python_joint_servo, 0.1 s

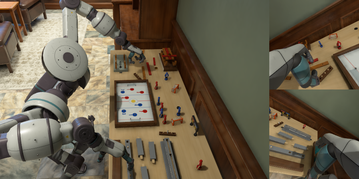R joints 65 121 -11 134 99 -53 41, 543 -400 230, 0 0 -100, 100 0 0, 119, tips 21 -14 152, 30 130 154, 6 130 155. L joints 55 146 -49 128 113 -10 28, 490 603 130, 5 -6 -100, -93 -36 -3, 20, tips 24 -30 133, 25 -86 136, 8 -54 93. Torso joints 227. Base. Camera 711 -965 1127, -12 77 -63, 99 16 2
right.servo_j([1.142, 2.110, -0.200, 2.336, 1.726, -0.931, 0.708])
right.gripper.move(0.119)
right.move_thumb(0.021, -0.014, 0.152)
right.move_index(0.030, 0.130, 0.154)
right.move_middle(0.006, 0.130, 0.155)
left.servo_j([0.953, 2.544, -0.849, 2.236, 1.981, -0.170, 0.487])
left.gripper.move(0.020)
left.move_thumb(0.024, -0.030, 0.133)
left.move_index(0.025, -0.086, 0.136)
left.move_middle(0.008, -0.054, 0.093)
torso.move(0.227)
base.move(0.000, 0.000, 0.000)

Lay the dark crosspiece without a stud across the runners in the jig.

right.servo_j([1.143, 2.109, -0.199, 2.336, 1.727, -0.931, 0.709])
left.servo_j([0.908, 2.567, -0.847, 2.262, 1.596, -0.148, 0.954])
left.move_thumb(0.024, -0.031, 0.133)
left.move_index(0.025, -0.086, 0.135)
